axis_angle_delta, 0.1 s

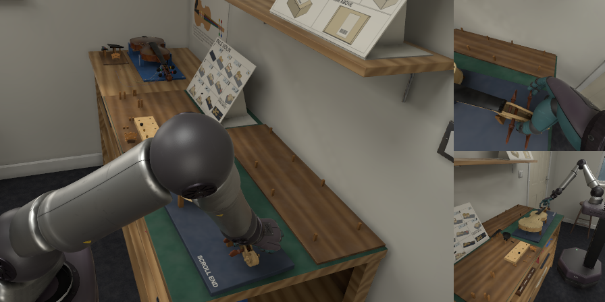R 541 113 73, -3 47 -88, 100 0 -4, 75, tips 15 3 124, 24 95 125, 7 90 125, -10 40 66, -21 39 59. Base. Camera 158 -529 775, 35 78 -52, 93 -36 8

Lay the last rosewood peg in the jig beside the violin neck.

position: -0.1 0.0 0.0; gripper: 7.1; thumb: 0.0 0.1 0.0; index: 0.0 -0.5 0.1; middle: 0.0 0.0 0.0; ring: 0.0 0.1 0.0; little: 0.0 0.0 0.0
base: 0.0 0.0 0.0
